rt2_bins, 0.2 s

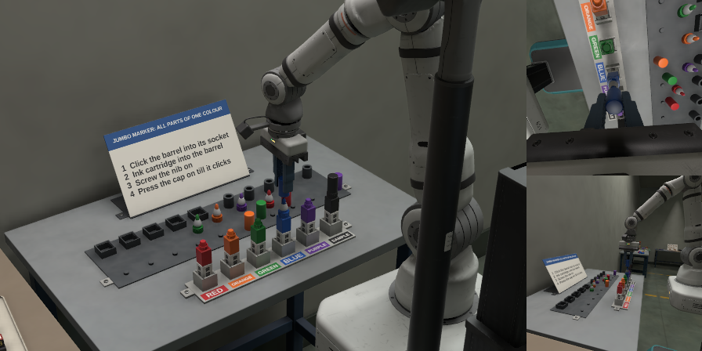R 423 98 171, 0 -1 -100, 100 -2 0, 22. Base. Camera -820 907 1036, 74 -45 -49, -52 -85 -1

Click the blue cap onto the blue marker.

0 127 129 117 128 128 128 255 128 128 128
